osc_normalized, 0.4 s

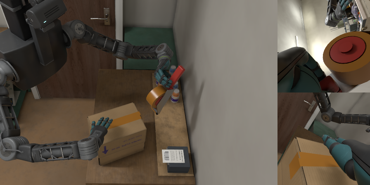R 524 -88 248, -10 20 -97, -38 89 23, 28, tips 55 104 75, 27 143 97, 4 151 105, -18 144 98. L 660 272 425, 92 -35 -16, 29 91 -31, 15, tips 23 -27 125, 19 -58 125, 4 -56 122, -12 -59 120. Base. Camera 1058 -552 1398, -37 54 -76, 79 61 5

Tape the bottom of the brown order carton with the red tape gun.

[0.000, 0.000, 0.000, 0.000, 0.000, 0.000, 0.39, 0.000, 0.000, 0.000, 0.000, 0.000, 0.000, -0.001, 0.007, -0.004, 0.000, 0.000, 0.000, 0.314, -0.034, -0.338, 0.375, 0.201, 0.409, 1.00, -0.016, 0.003, 0.001, 0.000, 0.000, 0.000, 0.000, 0.000, 0.000, 0.001, 0.017, -0.001, 0.000, 0.000, 0.000]
